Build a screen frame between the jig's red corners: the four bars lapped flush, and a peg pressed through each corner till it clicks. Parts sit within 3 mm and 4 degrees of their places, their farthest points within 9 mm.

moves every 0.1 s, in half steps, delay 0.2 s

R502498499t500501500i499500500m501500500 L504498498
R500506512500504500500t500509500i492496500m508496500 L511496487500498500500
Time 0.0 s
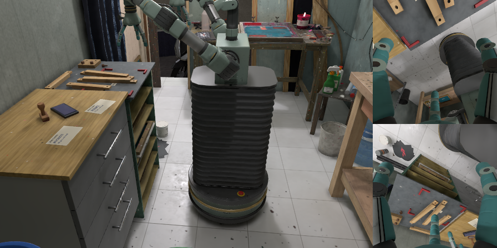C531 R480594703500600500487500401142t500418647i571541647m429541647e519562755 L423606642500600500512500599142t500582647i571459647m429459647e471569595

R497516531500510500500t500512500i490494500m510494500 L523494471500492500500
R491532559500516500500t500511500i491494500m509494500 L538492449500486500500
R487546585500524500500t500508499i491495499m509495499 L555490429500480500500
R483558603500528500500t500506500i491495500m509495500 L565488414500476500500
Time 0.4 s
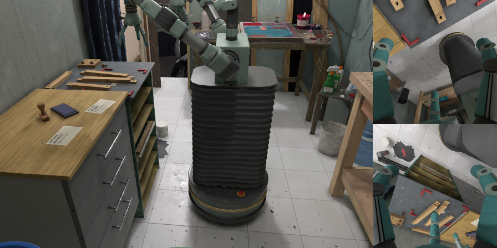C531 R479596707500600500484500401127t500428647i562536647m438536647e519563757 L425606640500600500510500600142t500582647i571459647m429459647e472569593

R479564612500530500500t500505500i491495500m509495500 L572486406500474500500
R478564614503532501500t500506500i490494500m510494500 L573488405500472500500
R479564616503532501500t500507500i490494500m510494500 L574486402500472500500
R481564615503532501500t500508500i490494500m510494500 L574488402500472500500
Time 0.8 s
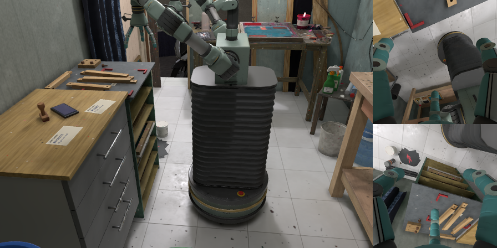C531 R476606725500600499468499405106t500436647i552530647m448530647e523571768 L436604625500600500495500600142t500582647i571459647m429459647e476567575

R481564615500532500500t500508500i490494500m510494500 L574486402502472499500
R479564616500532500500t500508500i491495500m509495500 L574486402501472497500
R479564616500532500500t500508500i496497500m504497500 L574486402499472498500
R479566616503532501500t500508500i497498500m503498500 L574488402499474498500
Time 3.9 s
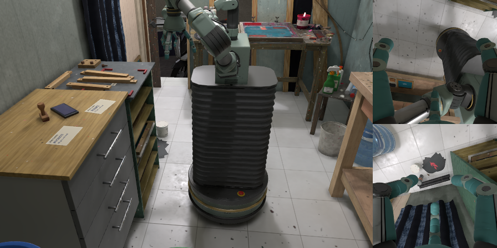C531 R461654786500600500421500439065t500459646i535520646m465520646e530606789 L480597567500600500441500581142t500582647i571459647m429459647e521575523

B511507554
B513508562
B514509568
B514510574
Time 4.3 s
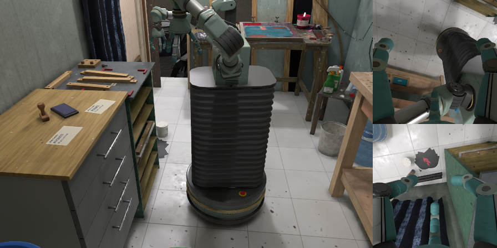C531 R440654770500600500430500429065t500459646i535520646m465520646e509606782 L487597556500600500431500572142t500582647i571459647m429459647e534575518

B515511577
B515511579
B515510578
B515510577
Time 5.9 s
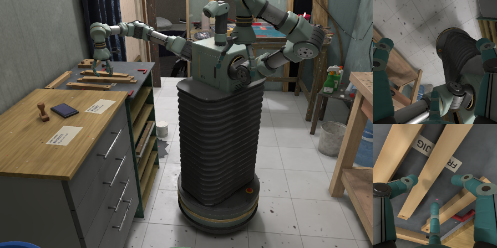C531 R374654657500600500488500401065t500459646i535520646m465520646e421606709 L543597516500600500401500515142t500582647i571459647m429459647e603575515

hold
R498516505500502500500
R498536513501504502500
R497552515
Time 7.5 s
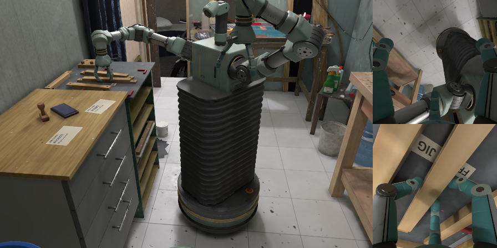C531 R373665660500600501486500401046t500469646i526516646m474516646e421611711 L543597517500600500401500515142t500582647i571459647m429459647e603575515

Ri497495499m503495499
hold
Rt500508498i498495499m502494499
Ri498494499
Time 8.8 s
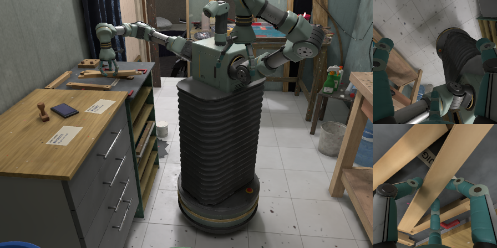C531 R382655659499600500518500402040t500469647i523514645m477514645e423608714 L543597517500600500401500515142t500582647i571459647m429459647e603575515

R581496494500416500500
R581498494500416500500e516502521
R581498494500416500500
R582498496500416500500
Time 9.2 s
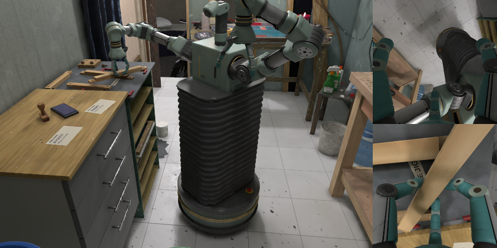C531 R396654658499600500564500424039t500469647i521514645m479514645e427610719 L543597517500600500401500515142t500582647i571459647m429459647e603575515

R579502495500418500500
R575508495502424499500i498495498m502495498
R557520496501440497500
R540526498499460498500
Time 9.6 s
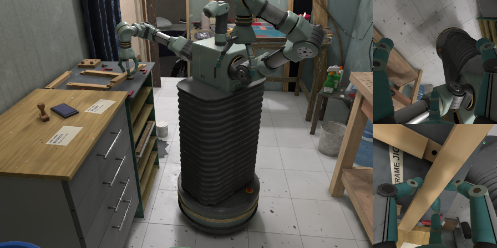C531 R410655657499600500594501465038t500469647i521514645m479514645e429611723 L543597517500600500401500515142t500582647i571459647m429459647e602575515

R521522500499480498500
hold
hold
hold
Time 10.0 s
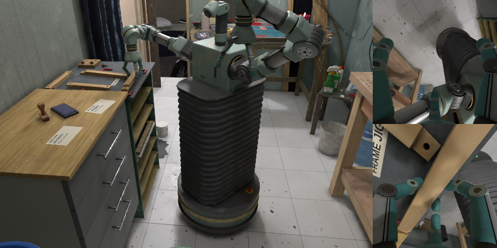C531 R417659657500600500599500488038t500469647i520514644m480514644e430613725 L543597517500600500401500515142t500582647i571459647m429459647e602575515

hold
R504504500500500504500
R506512499500500509500
R507518501
R505518502
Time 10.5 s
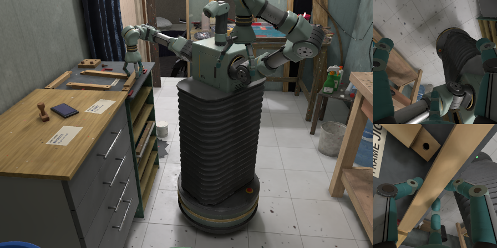C531 R417660657499600500599501488038t500469647i520514644m480514644e430614725 L543597517500600500401500515142t500582647i571459647m429459647e602575515

R504518503
R503518501
R503512501
hold
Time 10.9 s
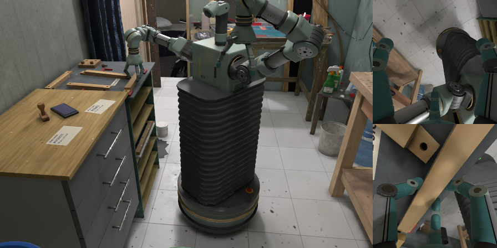C531 R417663657497600500599503488038t500469647i520514644m480514644e430615725 L543597517500600500401500515142t500582647i571459647m429459647e602575515

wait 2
Rt500507498i499497500m501497500
Rt500501499i505500501m495500501
Rt500494500i511504502m489504502
Rt500492500i513505502m487505502
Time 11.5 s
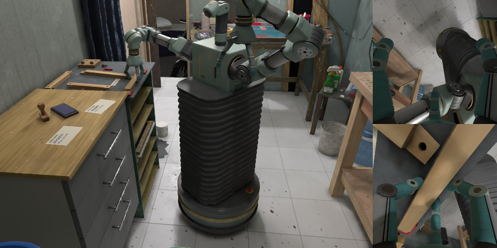C531 R417665657497600500599503488038t500469647i520514644m479514644e430616725 L543597517500600500401500515142t500582647i571459647m429459647e602575515

Rt500492500i512505501m488505501
Rt500496500i506503500m494503500
Rt500499500i502501500m498501500
hold
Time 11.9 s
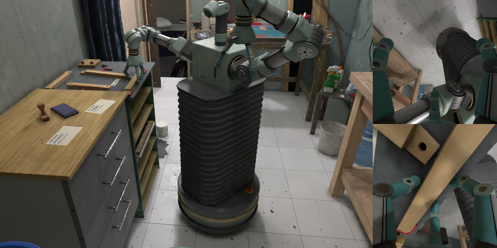C531 R417665657497600500599503488059t500461647i532519647m468519647e430616726 L543597517500600500401500515142t500582647i571459647m429459647e602575515

R503486501t500499500i501501500m499501500
R503466501
R489442497500494500500
R468428492500480500500
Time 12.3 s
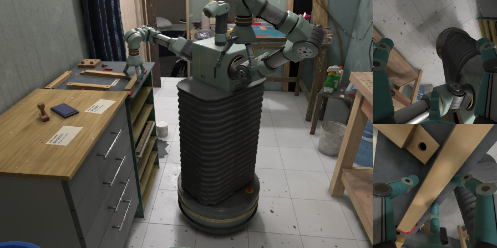C531 R417664657497600500599503488064t500460647i535520646m465520646e430616726 L543597517500600500401500515142t500582647i571459647m429459647e602575515

R439436484502460499500e484446467
R409458475502438499500e479444457
R388482470502424499500e475444445
R378494469503418501500e468458438
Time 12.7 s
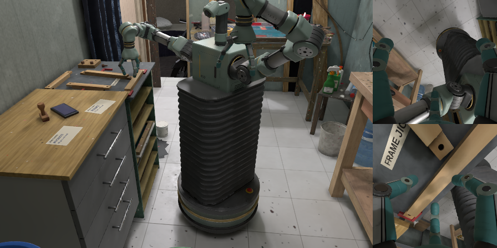C531 R411653655497600500600503503066t500459647i535521646m464521646e429610723 L543597517500600500401500515142t500582647i571459647m429459647e602575515

R375498468503418501500e463470429
R377498467503416501500
R377498467500416500500
R377498467500416500500
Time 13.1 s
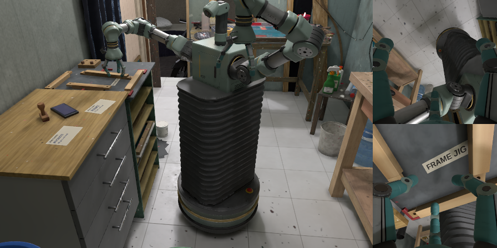C531 R389652649499600500587501549066t500459647i535521646m464521646e424602712 L543597517500600500401500515142t500582647i571459647m429459647e602575515

R377498467500418500500
R380498468500418500500
R398504472500430500500
R425512480499448503500
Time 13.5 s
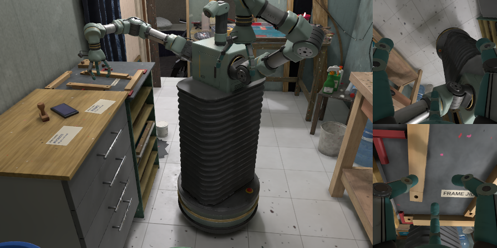C531 R367652643500600500552500585066t500459647i535521646m464521646e417598696 L543597517500600500401500515142t500582647i571459647m429459647e603575515

R458516489499470503500
hold
hold
R501498502500498500500
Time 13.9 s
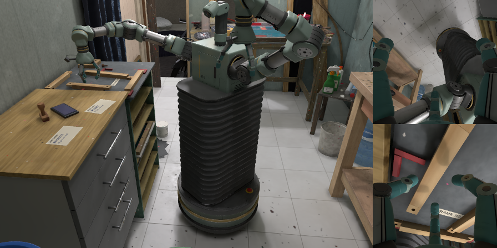C531 R354654639500600500525500597066t500459647i535521646m464521646e413598680 L543597517500600500401500515142t500582647i571459647m429459647e603575515

hold
hold
hold
R502518499
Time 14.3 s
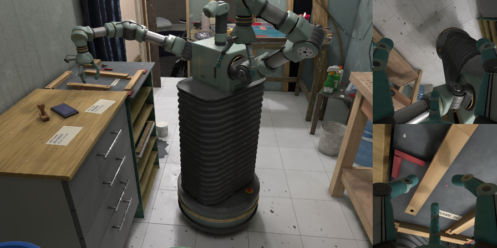C531 R354654639500600500524500597066t500459647i535521646m464521646e413599679 L543597517500600500401500515142t500582647i571459647m429459647e603575515

R502538499501500502500
R503554501
R503552501
R503534501
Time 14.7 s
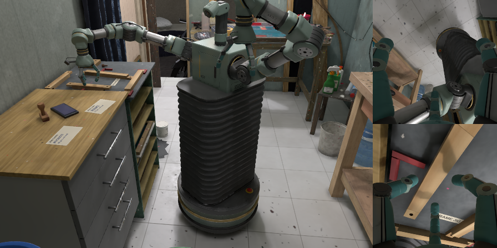C531 R354659639500600500524500597066t500459647i535521646m464521646e412600679 L543597517500600500401500515142t500582647i571459647m429459647e603575515

hold
hold
Rt500504500i497498500m503498500
Rt500512500i490494500m510494500
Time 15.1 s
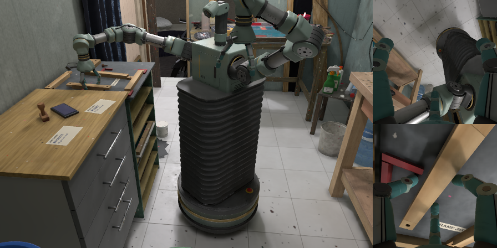C531 R354665639500600500524500597066t500459647i535521646m464521646e411604681 L543597517500600500401500515142t500582647i571459647m429459647e603575515

Rt500512500i490494500m510494500
Rt500507500i490494500m510494500
Rt500503499i497498499m503498499
R503498501t500506497i495496497m505496497
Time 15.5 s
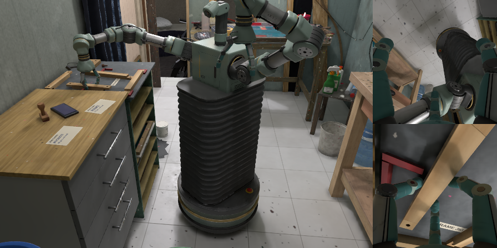C531 R354665639499600500524500597047t500469647i527516647m472516647e411604681 L543597517500600500401500515142t500582647i571459647m429459647e603575515

Rt500508497i495495497m505495497
Rt500510497i494494498m506494498
hold
Ri496494499m504494499
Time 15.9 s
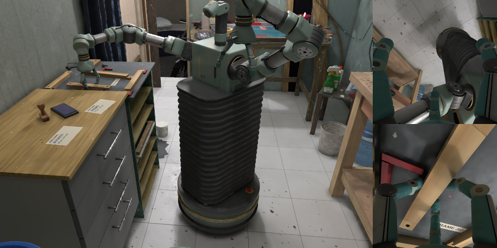C531 R354665639499600500524500597042t500469646i524515645m476515645e411604681 L543597517500600500401500515142t500582647i571459647m429459647e603575515

Rt500509498i497494499m503494499
hold
R504494503i498493498m502493498
R508478510
R514462522
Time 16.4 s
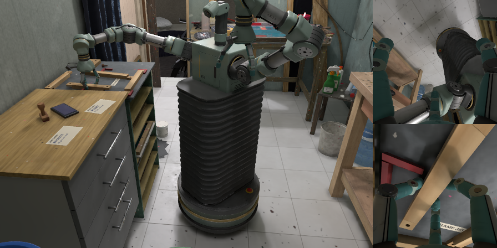C531 R354665639499600500524500597040t500470647i523515646m477515646e411604681 L543597517500600500401500515142t500582647i571459647m429459647e603575515

R529450548500498500500
R546450575i499494499m501494499e525488582
R556460597500496500500e534500607
R561472608500496500500e538518616
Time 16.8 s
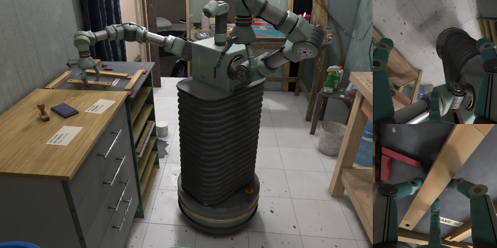C531 R356660642499600500524500597040t500469647i523514645m477514645e413601685 L543597517500600500401500515142t500582647i571459647m429459647e603575515

R563484611499494498500e545530615
R565490610i500493499m500493499e545544607
R566494612502494499500e549552601
R566494612e555554596
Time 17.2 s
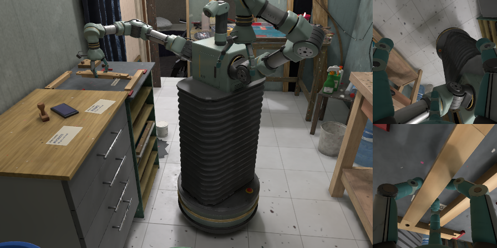C531 R366655660499600500521500598040t500469647i523514646m477514646e420603706 L543597517500600500401500515142t500582647i571459647m429459647e603575515

R566496612502496499500
R566498612501496497500
R565500610501494497500
R561500603501494497500
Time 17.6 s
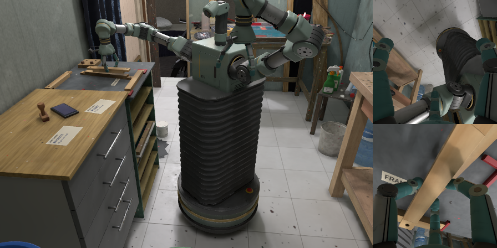C531 R377654680499600500519500598041t500469647i523514646m477514646e429613724 L543597517500600500401500515142t500582647i571459647m429459647e603575515

R549502578
R532500551
R524498535
R518498529
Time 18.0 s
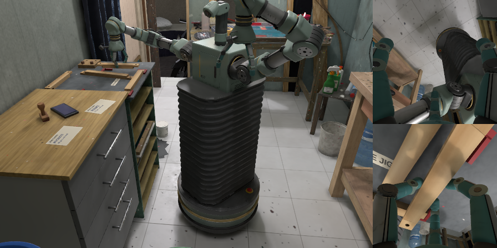C531 R387655698500600499515501599041t500469647i523514646m477514646e438628734 L543597517500600500401500515142t500582647i571459647m429459647e602575515

R516498525500498500500
R516498525
R516498525
R516500525
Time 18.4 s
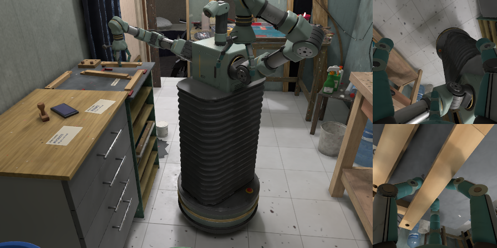C531 R390655703500600500515500599041t500469647i523514646m477514646e442629737 L543597517500600500401500515142t500582647i571459647m429459647e602575515

R519500526
R529510545500498500500
R541522566500496500500e561506540
R539534563e564508538
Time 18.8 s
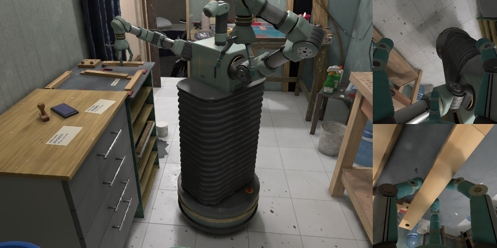C531 R392656708500600500514500599041t500469647i523514646m477514646e446629740 L543597517500600500401500515142t500582647i571459647m429459647e602575515

R528536544
R515530519
R506522506
R503512501
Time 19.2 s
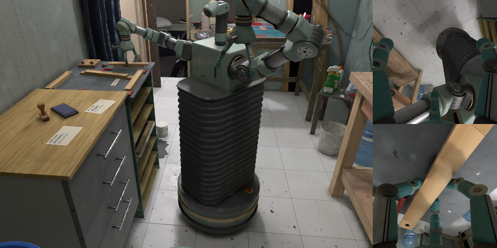C531 R398661718500600500513500599041t500469647i523514646m477514646e455631746 L543597517500600500401500515142t500582647i571459647m429459647e602575515

R502504499
hold
hold
hold
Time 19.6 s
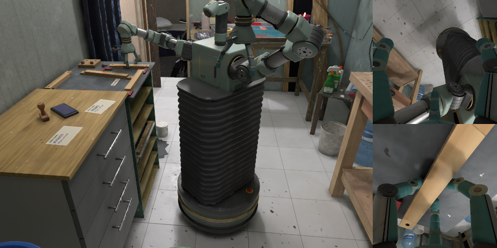C531 R398665719500600500513500599041t500469647i523514646m477514646e457633747 L543597517500600500401500515142t500582647i571459647m429459647e602575515

Rt500509497i499496499m501496499
Rt500503499i500498500m500498500
R503498501t500499500i501500500m499500500
Rt500498500i502501500m498501500
Rt500497500i503501500m497501500
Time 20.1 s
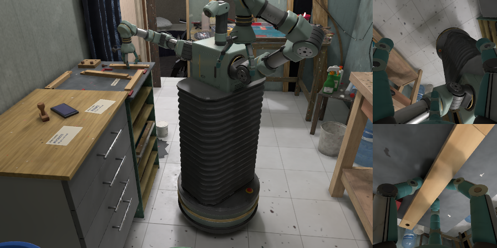C531 R399665719500600500513500599041t500468647i523514646m477514646e457633747 L543597517500600500401500515142t500582647i571459647m429459647e602575515

Rt500496500i504502500m496502500
Rt500493499i509504500m491504500
Rt500495500i508504501
Rm494503501
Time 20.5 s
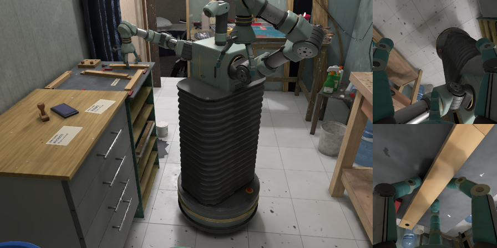C531 R399665719500600500513500599049t500464647i526516646m473516646e457633747 L543597517500600500401500515142t500582647i571459647m429459647e602575515

hold
R503494501t500499499i503501500m497502500
R503476501m498501500e498480501
R501456497t500499500i502501500e493464499
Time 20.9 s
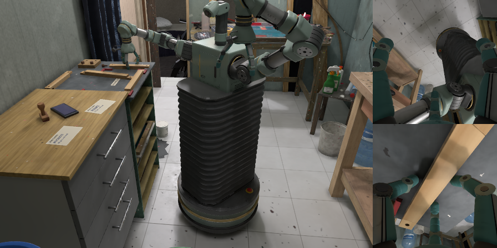C531 R399665719500600500513500599062t500460647i533519647m466519647e457633747 L543597517500600500401500515142t500582647i571459647m429459647e602575515

R484438479500502500500e473448488 Le496500497
R464432458500506500500e447448470 Le497502499
R442450431500510500500e420466450
R426472415500514500500
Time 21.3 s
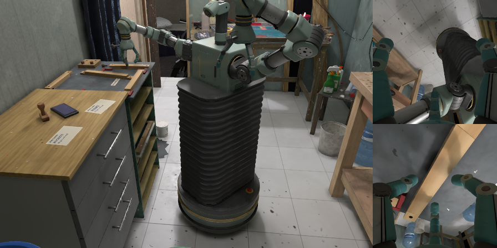C531 R397657717500600500513500599066t500459647i535520647m465520647e456628746 L543597517500600499401500515142t500582647i571459647m429459647e602575514

R417488406500516500500
R416496405500516500500
R417498406501516502500
R421500411501514502500e422492415 Le499500498
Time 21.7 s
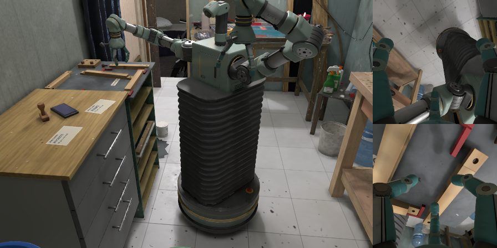C531 R384653703501600500522500598066t500459647i535520647m465520647e441624736 L543597517500600500401500515142t500582647i571459647m429459647e602575515

R438504429501512502500e442486431
R457508451501508502500e462490452
R479510475e482496476
R492506490499502503500
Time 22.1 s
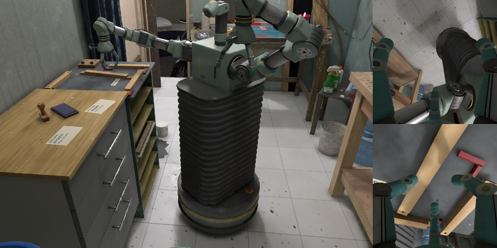C531 R371654688501600500530499595066t500459647i535520647m465520647e426623722 L543597517500600500401500515142t500582647i571459647m429459647e602575515

hold
hold
R503496501500500500500
hold
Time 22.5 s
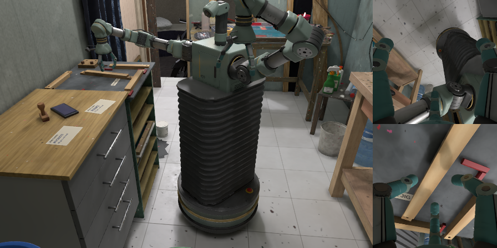C531 R369655686500600500531500595066t500459647i535520647m465520647e424623719 L543597517500600500401500515142t500582647i571459647m429459647e602575515

hold
R502516499
R502534499
R503548501
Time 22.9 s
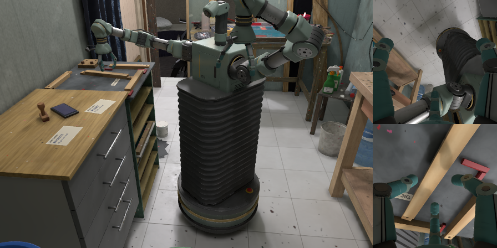C531 R368655686500600500531500595066t500459647i535520647m465520647e424623719 L543597517500600500401500515142t500582647i571459647m429459647e602575515

R503546501
R503530501
R503514501
hold
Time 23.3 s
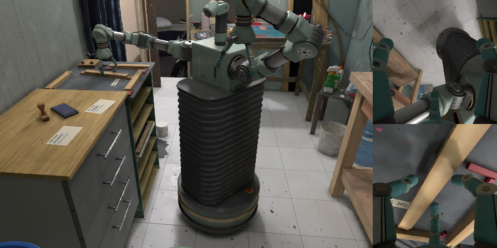C531 R368663686500600500531500595066t500459647i535520647m465520647e425626720 L543597517500600500401500515142t500582647i571459647m429459647e602575515

Rt500505500i496498500m504498500
Rt500513500i490494500m510494500
Rt500513500i490494500m510494500
Rt500502500i498499500m502499500
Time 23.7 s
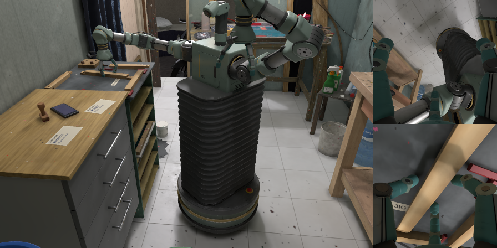C531 R368665686500600500531500595061t500461647i534519647m466519647e426626721 L543597517500600500401500515142t500582647i571459647m429459647e602575515

Rt500504498i495497498m505497498
Rt500507497i492495497m508495497
hold
Rt500509498i493495498m507495498
